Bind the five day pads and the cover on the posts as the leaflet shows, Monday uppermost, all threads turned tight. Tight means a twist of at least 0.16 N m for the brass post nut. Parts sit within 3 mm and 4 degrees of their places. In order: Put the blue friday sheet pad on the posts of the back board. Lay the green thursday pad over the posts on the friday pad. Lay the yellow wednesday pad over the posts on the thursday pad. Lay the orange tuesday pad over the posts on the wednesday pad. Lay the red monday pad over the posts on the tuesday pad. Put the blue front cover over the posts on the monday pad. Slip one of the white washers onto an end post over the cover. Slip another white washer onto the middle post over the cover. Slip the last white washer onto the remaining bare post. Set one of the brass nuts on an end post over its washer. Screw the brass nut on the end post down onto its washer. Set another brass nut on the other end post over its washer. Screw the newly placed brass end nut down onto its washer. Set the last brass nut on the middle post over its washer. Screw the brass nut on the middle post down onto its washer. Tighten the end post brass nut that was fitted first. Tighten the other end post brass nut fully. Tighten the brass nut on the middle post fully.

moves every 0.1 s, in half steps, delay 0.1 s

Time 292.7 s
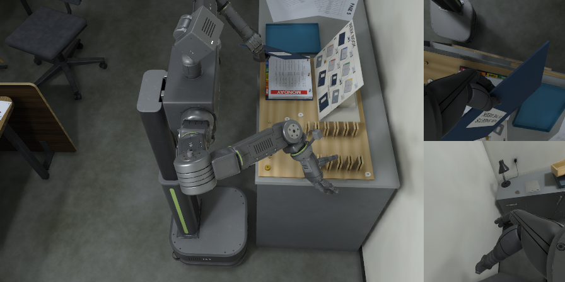C555 R568769398584553514489541410081t513490603i518589604m503590605r489590602l476588586e470723378 L535858622558541570525409533000t513466604i517455605m504456605r489458602l477460591e471765620

L518522516524542488500
L521522512523542487500
L522522507521544489500
L523520503519544489500
L525518497519544489500
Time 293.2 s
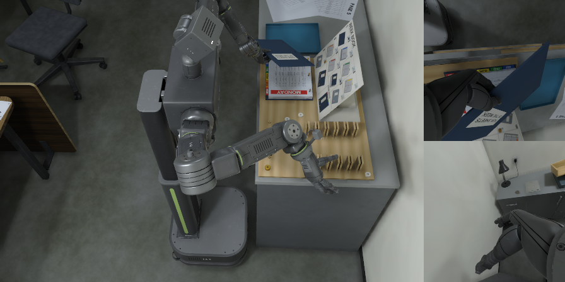C555 R568769398584553514489541410081t513490603i518589604m503590605r489590602l476588586e470723378 L541862625580525554524403510000t513466604i517455605m504456605r489458602l477460591e474768620

L525516491517544491500
L524516488516544489500
L527516485516544489500
L528516484515544491500
L525520481513540493500
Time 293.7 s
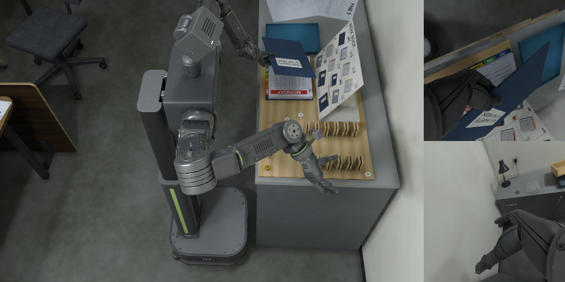C555 R568769398584553514489541410081t513490603i518589604m503590605r489590602l476588586e470723378 L547866623595514528517402492000t513466604i517455605m504456605r489458602l477460591e477772620

L517530485509530495500
L509530489505518496500
L502520494
hold
hold
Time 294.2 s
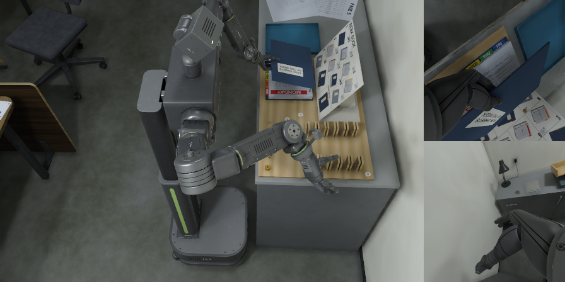C555 R568769398584553514489541410081t513490603i518589604m503590605r489590602l476588586e470723378 L551871620599511513513402484000t513466604i517455605m504456605r489458602l477460591e480777619

Lt499468481
hold
L498498499500500497500
hold
Lt503469482
hold
Lt502469482
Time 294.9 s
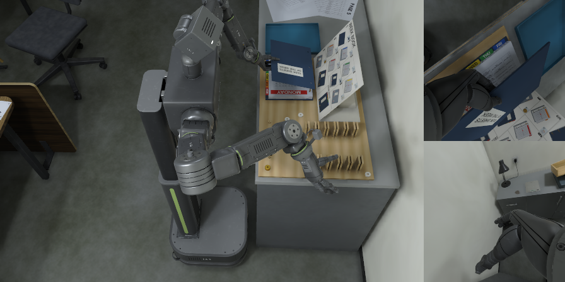C555 R568769398584553514489541410081t513490603i518589604m503590605r489590602l476588586e470723378 L551871620599510512512402484000t513466604i517455605m504456605r489458602l477460591e480778619

hold
Lt500469482
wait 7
L498496496
hold
hold
hold
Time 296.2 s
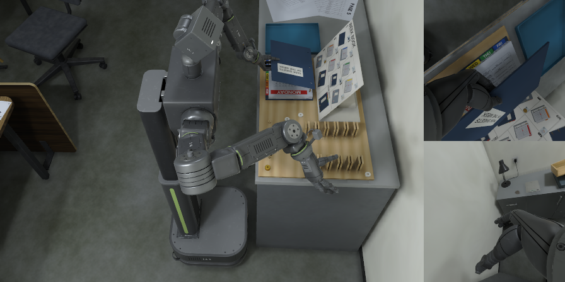C555 R568769398584553514489541410081t513490603i518589604m503590605r489590602l476588586e470723378 L551871620599510513512402484000t514466604i517455605m504456605r489459602l477460591e480778619

L498510496503502500500
L499522494504504498500
L499528494506504499500
L498524496
L500520497
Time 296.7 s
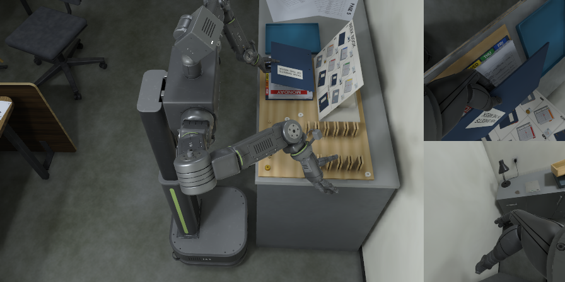C555 R568769398584553514489541410081t513490603i518589604m503590605r489590602l476588586e470723378 L551875619599510511512402482000t514466604i517455605m504456605r489459602l477460591e482780619

L497518498
hold
hold
L498500499
hold
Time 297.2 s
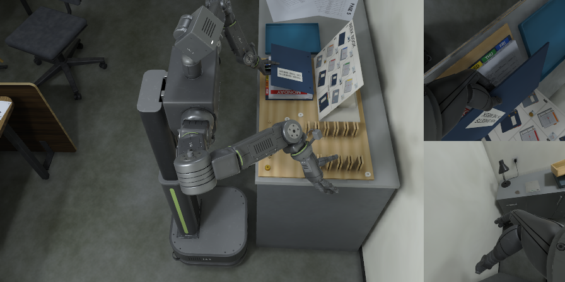C555 R568769398584553514489541410081t513490603i518589604m503590605r489590602l476588586e470723378 L551878619599510511512403481000t514466604i517455605m504456605r489459602l477460591e483783618

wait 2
L497504500
L497510500
L497514500500502497500
L498516499
L498516499
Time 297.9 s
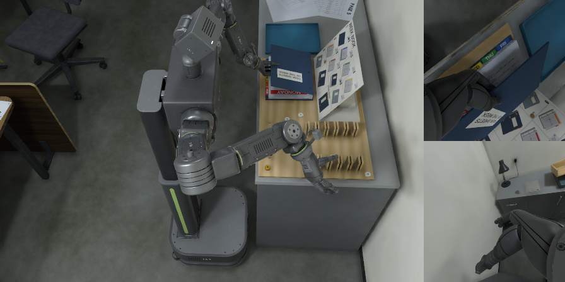C555 R568769398584553514489541410081t513490603i518589604m503590605r489590602l476588586e470723378 L551880619599510510512402481000t513466604i517455605m504456605r489459602l477460591e484784618

L498516499
hold
hold
hold
hold
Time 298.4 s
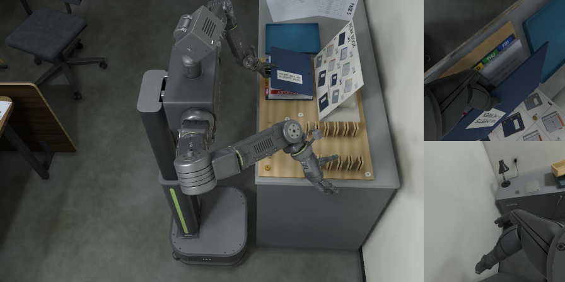C555 R568769398584553514489541410081t513490603i518589604m503590605r489590602l476588586e470723378 L551882619599510510511402481000t514466604i517455605m504456605r489459602l477460591e485787617

L498498499t502476488i499516492m500506497r501503499
Lt501492497i500506498m500502499r500501500
L498498499500500500500t500501500i500499500m500499500r500499500l500499500
Li500498500m500498500l500498500
Lt499501500i500498500m500498500r500498500l500497500
Lt499501500i500498500m500498500r500497500l500497500
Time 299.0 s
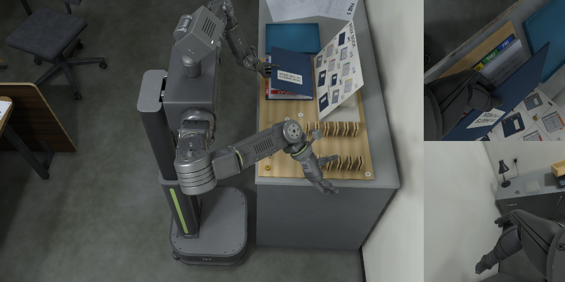C555 R568769398584553514489541410081t513490603i518589604m503590605r489590602l476588586e470723378 L551883619599510510511402481002t514469605i518453606m503455605r489457602l477460591e485787617

Lt499505500i500495500m500494500r500497498l500493500
Li500495500m500494500r500493499l499491500
Li500496499r500492500l500491500
Li500498499r500493501l500493500
Lr500497501
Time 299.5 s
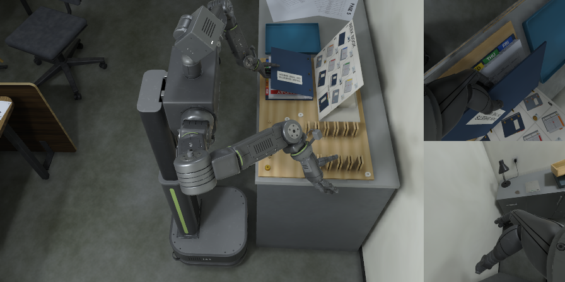C555 R568769398584553514489541410081t513490603i518589604m503590605r489590602l476588586e470723378 L551883619599510510511402481014t513473605i518446606m503448605r489450601l477450591e485787617

L496504499494498505500m500501500
L493510499485496509500i500502500r500501500
L490516500475494516500
L486520502468494521500i500503500
L480522502471494528500m500502499
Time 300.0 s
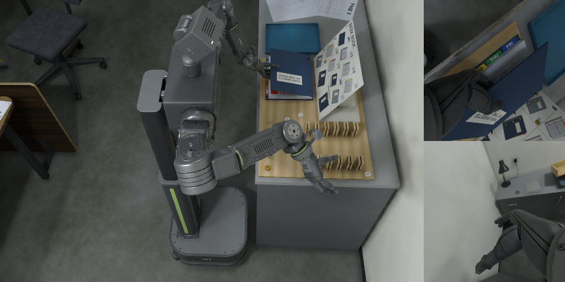C555 R568769398584553514489541410081t513490603i518589604m503590605r489590602l476588586e470723378 L551884619598515511516402488015t513474604i518445605m503447606r489447602l477446591e485787617

L473520502477496533500i500503500
L466514501486498532500
L459508501489500527500i500501500m501502499
L442504503494500518500
L425500505m501500500
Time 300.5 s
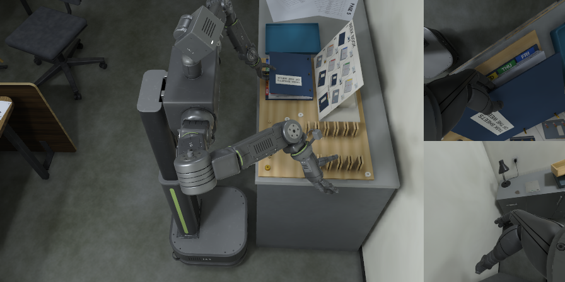C555 R568769398584553514489541410081t513490603i518589604m503590605r489590602l476588586e470723378 L545889620593536510536407504013t513474604i518448605m503448605r489447602l477445591e484783618

L422480506500500503500m500499500
L432454506
L455424503m499500500
L472408501
L488408499e452424503
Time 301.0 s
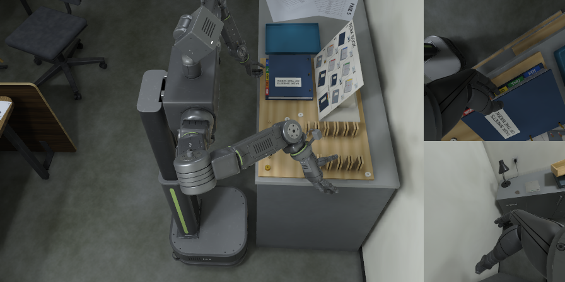C555 R568768398584553514489541410081t513490603i518589604m503590605r489590602l476588586e470723378 L531884621591540510540408505013t513474605i518448605m504448605r489447602l477446591e477775620

L497422498e460438499
L500448497
hold
hold
hold
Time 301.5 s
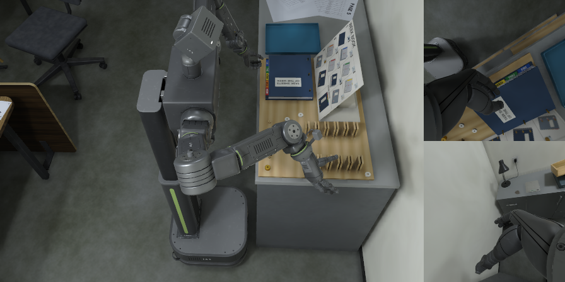C555 R568769398584553514489541410081t513490603i518589604m503590605r489590602l476588586e470723378 L530870621591540510540408505013t513474605i518448605m503448605r489447602l477446591e470763620

hold
hold
B499500497
B498499489
B495497476
B492495463
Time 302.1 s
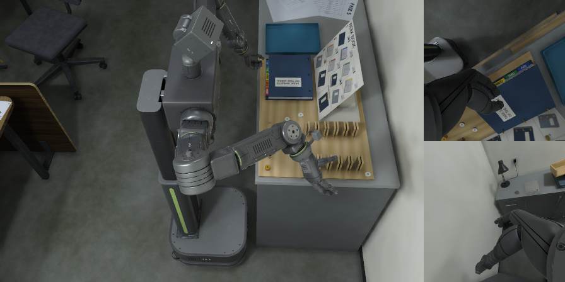C555 R566769397584553513488541410081t513490603i518589604m503590605r489590602l476588586e468723377 L532870620591540508540408504013t513474605i518448605m503448605r489447602l477446591e471763620

B489494452
B488494442
B486493434
B484493428
B483492425
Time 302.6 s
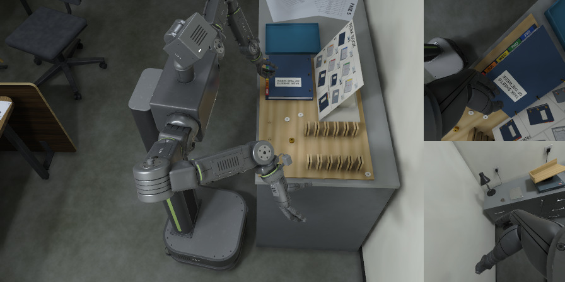C555 R540769374585553497472541414081t513490603i518589604m503590605r489590602l476588586e440723373 L548869599591540491540408497013t513474605i518448605m503448605r489447602l477446591e489763611

B483492423
B484492424
B484492427
B485493432
B487494439
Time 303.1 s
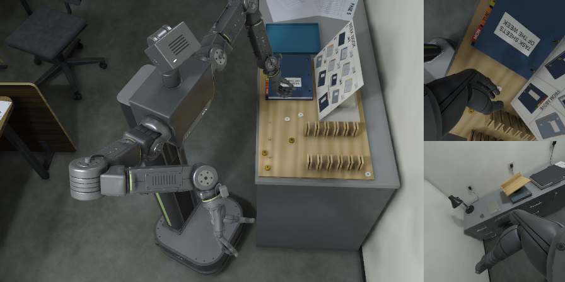C555 R494769350581553474449541425081t513490603i518589604m503590605r489590602l476588586e398723378 L564869565585540466537408486013t513474605i518448605m503448605r489447602l477446591e511763592

B489495448
B491495459
B494496472
B497498484
B500500492
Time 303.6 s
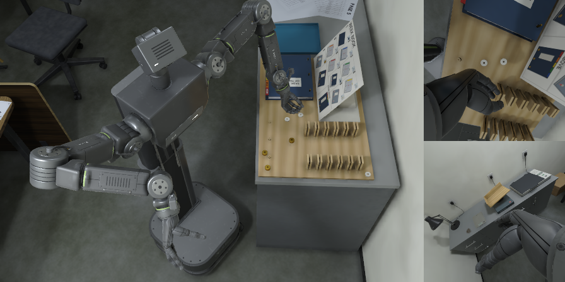C555 R462768343575553460436541435081t513490603i518589604m503590605r489590602l476588586e373723387 L570869541578540452534408480013t513474605i518448605m503448605r489447602l477446591e522763578

B502502490
L502500501 B503503479
B505504465
B507506453
B509507443
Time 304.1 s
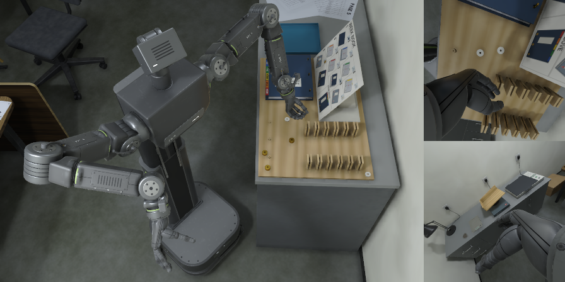C555 R454768341572553455432541440081t513490603i518589604m503590605r489590602l476588586e367723391 L575870531574540446533408477013t513474605i518448605m503448605r489447602l477446591e529763571

B510508435
B511508429
B511509424
B511509422
B511509423
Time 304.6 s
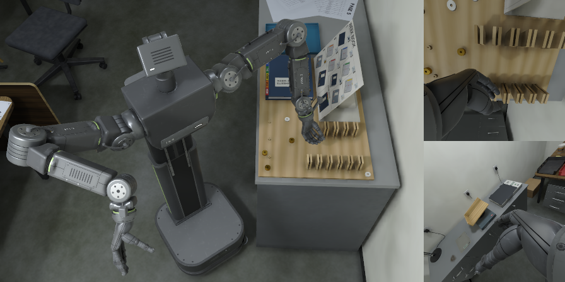C555 R423769338559553438419541458081t513490603i518589604m503590605r489590602l476588586e352723407 L587869493559540430526408470013t513474605i518448605m503448605r489447602l477446591e553763543

B511509427
B511509431
B510508438
B508506447
B506505457
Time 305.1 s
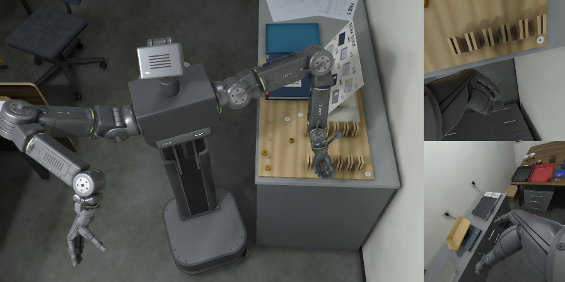C555 R391769343540553425411541481081t513490603i518589604m503590605r489590602l476588586e340723429 L590869449538540417517408464013t513474605i518448605m503448605r489447602l477446591e570763506

B504504468
B503502481
hold
hold
hold
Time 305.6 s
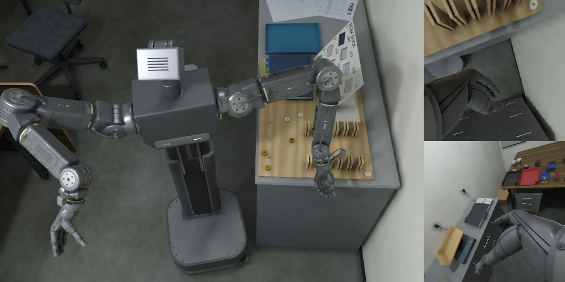C555 R379768348532553421409541490081t513490603i518589604m503590605r489590602l476588586e337723438 L588869433529540413513408462013t513474605i518448605m503448605r489447602l477446591e574763492

hold
Li500499500
Lt500506501i500492502m500504497r500502499
Lt499518502i498479502m501513485r501512491l502507498
Lt499529501i496470500m502516470r502518476l505518487
Lt500530498i496472497m502510466r502517461l506522470
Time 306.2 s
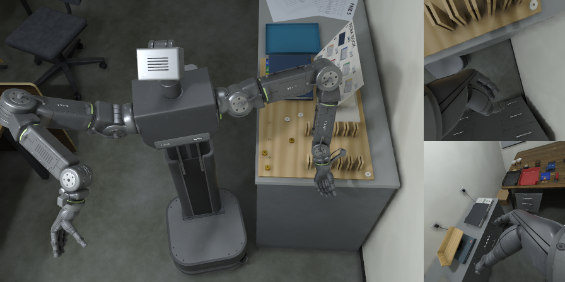C555 R379769348532553422409541490081t513490603i518589604m503590605r489590602l476588586e337723438 L588869433530540413514408462021t513480606i517439607m503454600r490451600l477447591e574763492

Lt501521496i497483496m501501475r501507465l503514463
Lm500499487l500503476
Lr500499495l499498490
Lr500500498l501500498
Ll501500498
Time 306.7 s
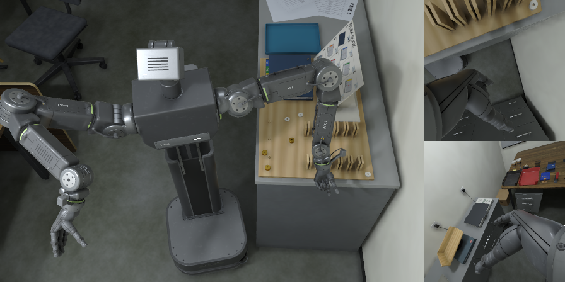C555 R379769348532553422409541490081t513490603i518589604m503590605r489590602l476588586e337723438 L588869433530540413514408462059t513510603i513414605m505463563r491467557l482467553e574763492

hold
Ll500500498
Lr500499499
Ll500500499
L502500504500502500500t500493501i500503500
L515502517507508501500t500488498i500508495
L531504529514516501500t500485492i500511491
L548506542522524502500t500486487i500509488
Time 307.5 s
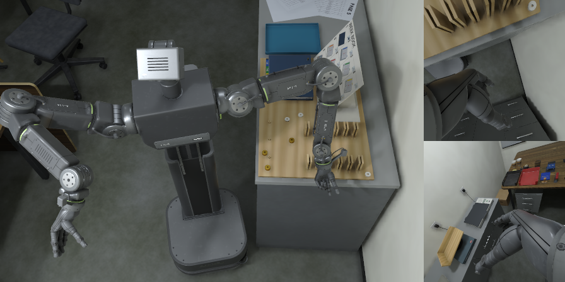C555 R379769348532553422409541490081t513490603i518589604m503590605r489590602l476588586e337723438 L589870434527542413513409460046t513502603i513422605m505463563r492466555l482467550e574763492

L558508550526530502500t500489489i500508489
L561508552529534502500t500490494i500510494
L561506552530538500500t499498500i500503499m500500499
L559504548528538499500t500489498i501511496m500500497r500500498l500500498
L556502546527538498500t500498499i500501499m500500499r500500501l500499500
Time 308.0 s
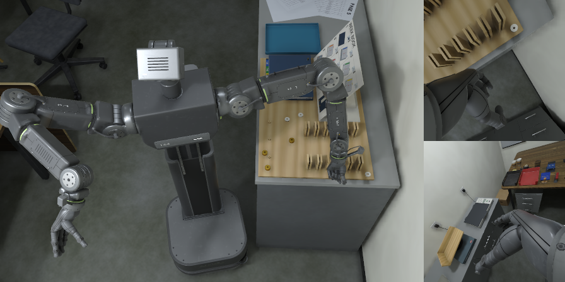C555 R379769348532553422409541490081t513490603i518589604m503590605r489590602l476588586e337723438 L600872444507558419502418442025t513487591i513435592m505463562r492466555l482467550e574760489

L553500543528538496500t501493498i502508497m500500499r500500499l500500499
L549498541528538496500t500503500i499498501m500500502r500500501l500500501
L546496538529540495500t500501500i500502500m500500501
L544494534528538494500t500503501i499496502
L541494532528538494500
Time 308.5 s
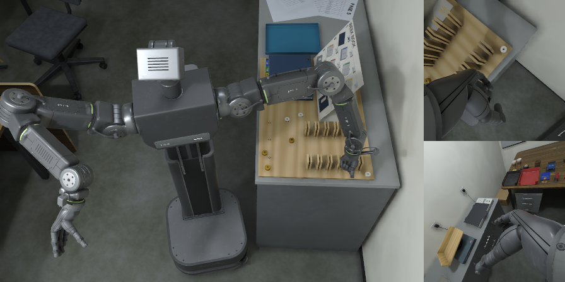C555 R379769348532553422409541490081t513490603i518589604m503590605r489590602l476588586e337723438 L610873453487573433483432429019t513483590i514440591m505463562r492466555l482467550e575762486

L538494529528538494500
L536492528527538491500i500499500
L535492527527538491500
L533492523527538491500
L531494522527538491500
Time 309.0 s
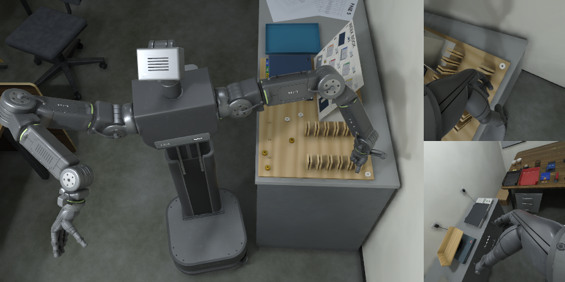C555 R379769348532553422409541490081t513490603i518589604m503590605r489590602l476588586e337723438 L618872459475585454459448425021t513484591i514437592m505463562r492466556l482467550e575764485

L530494520527538491500
L528494519529538489500
L527496518530536490500
L527496518530536490500
L528498516530536490500
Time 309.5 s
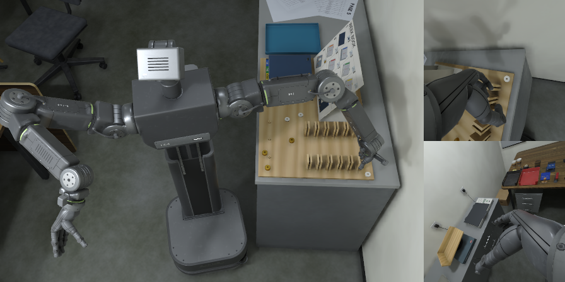C555 R379769348532553422409541490081t513490603i518589604m503590605r489590602l476588586e337723438 L624871464472594480436466431021t513484591i514437592m505463562r492466556l482467550e576768483

L526500515530536490500
L526502515530534490500
L525506514532534492500
L525510514533534493500
L523514516535534494500
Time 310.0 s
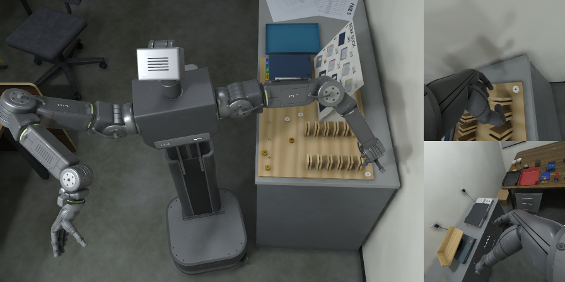C555 R379768348532553422409541490081t513490603i518589604m503590605r489590602l476588586e337723438 L630872467475597508419484444021t513484591i514437592m505463562r492466556l482467550e576773482

L523518516535532494500
L525520514534530496500
L522520514531526496500
L517518513524520498500
hold
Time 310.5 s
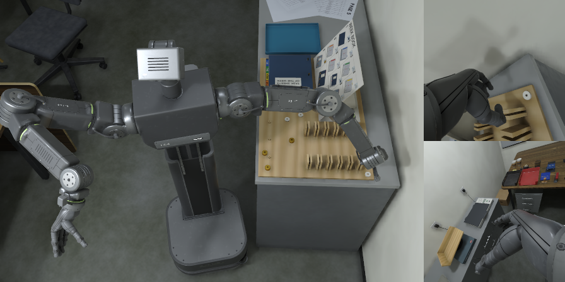C555 R379769348532553422409541490081t513490603i518589604m503590605r489590602l476588586e337723438 L636876471482592536408498461021t513484591i514437592m505463562r492466556l482467550e574784480

L504504505
L500500503503502500500
L499498502501500498500
hold
hold
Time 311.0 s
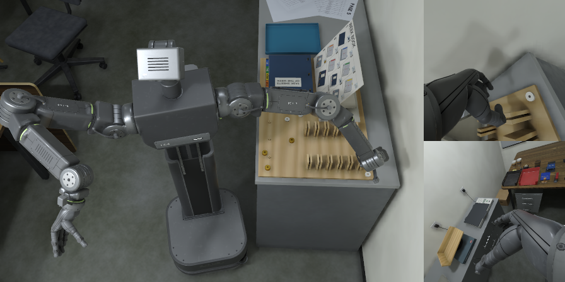C555 R379768348532553421409541490081t513490603i518589604m503590605r489590602l476588586e337723438 L637877472484590541407500464021t513484591i514437592m505463562r492466556l482467550e574788478

hold
R498504503 L497504500
R498518503e500518500 L499516502e500518497
R498536503e500536500 L499536502e500536497
R496554502e500552497 L498554503e500554497
R497562500e500556497 L497562500e497562498
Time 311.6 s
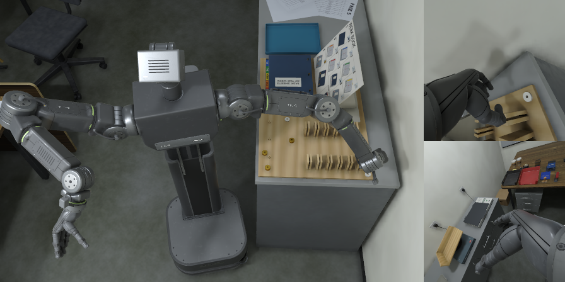C555 R379772348532553422409541490081t513490603i518589604m503590605r489590602l476588586e337725438 L637881472484590541407500464021t513484591i514437592m505463562r492466556l482467550e574791478

R497562500e500558497 L497562500e497564498
R498560503e500558497 L497558500e498562499
R498556503e500556500 L499552502e500556500
R498544503e500552503 L498542503e502544504
R496526502e502538504 L499526502e504526505
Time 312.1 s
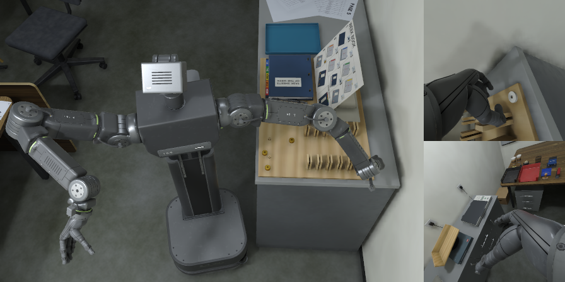C555 R379785348532553422409541490081t513490603i518589604m503590605r489590602l476588586e337737438 L637894472484590541407500464021t513484591i514437592m505463562r492466556l482467550e573803478

L499510502
hold
hold
R498502503
hold
hold
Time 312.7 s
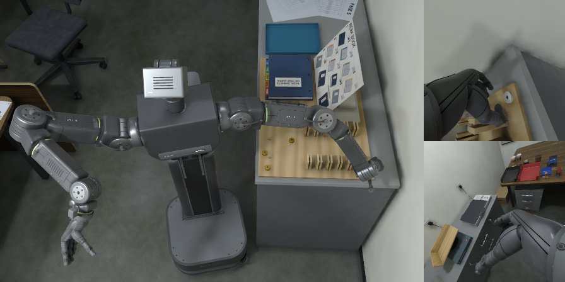C555 R379787348532553421409541490081t513490603i518589604m503590605r489590602l476588586e337742438 L637896472484590541407500464021t513484591i514437592m505463562r492466556l482467550e574807478

L499500502
L496504502
L496508502
L496510502
L497512500
L497512500
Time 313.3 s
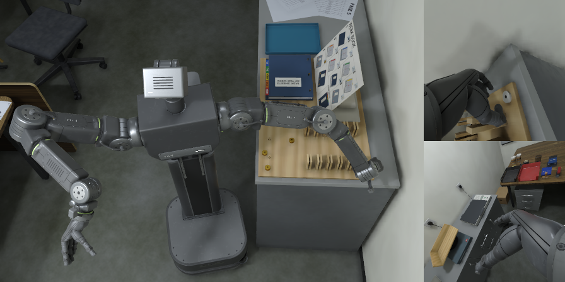C555 R379787348532553422409541490081t513490603i518589604m503590605r489590602l476588586e337742438 L637897472484590541407500464021t513484591i514437592m505463562r492466556l482467550e574808478

L496512499
L497512500
L497512500
L496512502
L496510502
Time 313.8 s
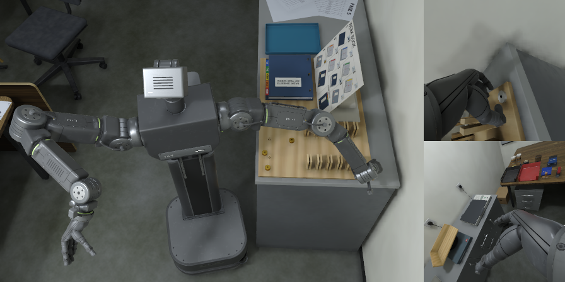C555 R379787348532553422409541490081t513490603i518589604m503590605r489590602l476588586e337742438 L637900472484590540407500464021t513484591i514437592m505463562r492466556l482467550e573811477

L498510503
L499512502
L499512502
L499512502
L499510502
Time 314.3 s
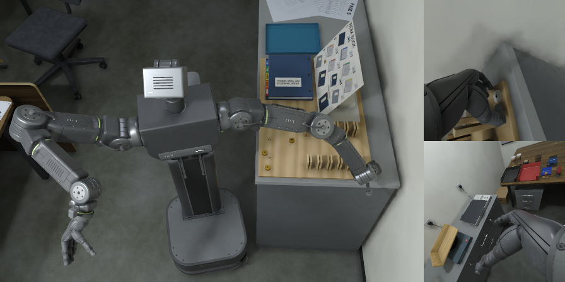C555 R379787348532553422409541490081t513490603i518589604m503590605r489590602l476588586e337742438 L636903472484590541407500464021t513484591i514437592m505463562r492466556l482467550e572814476

L497510500
L497498500
hold
hold
Li500501500
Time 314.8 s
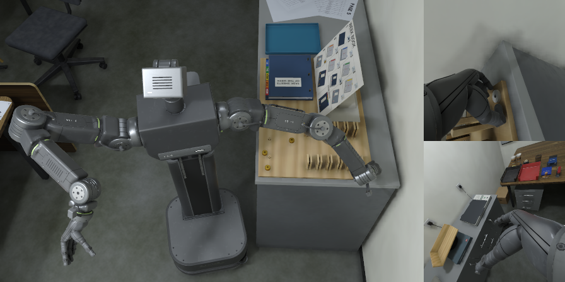C555 R379788348532553422409541490081t513490603i518589604m503590605r489590602l476588586e337742438 L636903472484590541407500464022t513484591i513437591m505463562r492466556l482467550e572814475

hold
hold
Lt501495500i501505500
L497500500
Li501505500
L499502502i500505500
